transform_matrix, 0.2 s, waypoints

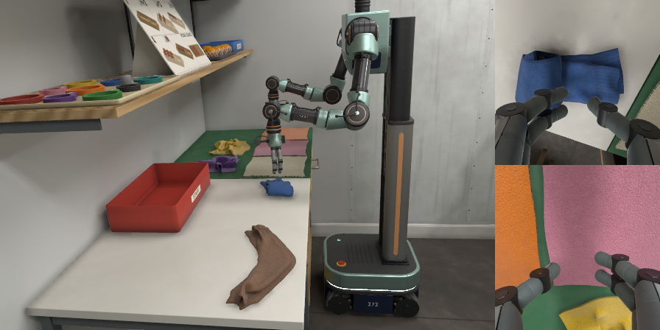R 483 -234 107, 0 0 -100, -1 100 0, 40, tips 0 -29 146, 12 28 147, -12 28 147. L 418 386 81, -2 11 -99, 25 -96 -11, 22, tips 0 20 146, 12 -19 147, -12 -19 147. Base. Camera 243 1911 630, 18 -93 -32, -98 -16 -7
right matrix: -1.000 -0.009 -0.001 0.483 -0.009 1.000 0.001 -0.234 0.001 0.001 -1.000 0.107; gripper: 0.040; thumb: 0.000 -0.029 0.146; index: 0.012 0.028 0.147; middle: -0.012 0.028 0.147
left matrix: 0.969 0.247 -0.023 0.418 0.248 -0.962 0.109 0.386 0.005 -0.112 -0.994 0.081; gripper: 0.022; thumb: 0.000 0.020 0.146; index: 0.012 -0.019 0.147; middle: -0.012 -0.019 0.147
base: 0.000 0.000 0.000

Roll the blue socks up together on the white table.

right matrix: -1.000 -0.009 -0.001 0.483 -0.009 1.000 0.001 -0.233 0.001 0.001 -1.000 0.107; gripper: 0.039; index: 0.012 0.028 0.146; middle: -0.012 0.028 0.146
left matrix: 0.978 0.209 0.000 0.415 0.209 -0.978 -0.008 0.400 -0.002 0.008 -1.000 0.090; thumb: 0.000 0.020 0.145; middle: -0.012 -0.020 0.147
